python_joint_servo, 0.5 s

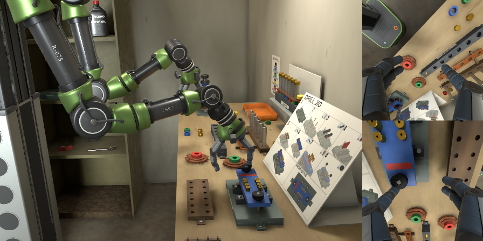R joints -20 11 86 -15 -60 -156, 585 -61 83, 1 0 -100, -100 0 -1, 87, tips 0 -57 145, 12 47 147, -12 47 147. L joints 5 -1 122 -21 -86 -151, 483 298 200, 0 0 -100, 77 64 0, 78, tips 0 48 146, 12 -47 147, -12 -47 147. Torso joints 766. Base. Camera 410 -1038 531, 2 96 -29, 100 -3 -4
right.servo_j([-0.355, 0.199, 1.510, -0.263, -1.042, -2.730])
right.gripper.move(0.087)
right.move_thumb(0.000, -0.057, 0.145)
right.move_index(0.012, 0.047, 0.147)
right.move_middle(-0.012, 0.047, 0.147)
left.servo_j([0.091, -0.018, 2.124, -0.372, -1.501, -2.627])
left.gripper.move(0.078)
left.move_thumb(0.000, 0.048, 0.146)
left.move_index(0.012, -0.047, 0.147)
left.move_middle(-0.012, -0.047, 0.147)
torso.move(0.766)
base.move(0.000, 0.000, 0.000)

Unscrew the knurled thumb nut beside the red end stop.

right.servo_j([-0.286, 0.163, 1.553, -0.214, -1.042, -2.809])
right.gripper.move(0.073)
right.move_thumb(0.000, -0.043, 0.146)
left.servo_j([0.090, -0.013, 2.117, -0.373, -1.500, -2.626])
left.gripper.move(0.079)
base.move(0.000, 0.000, -0.001)
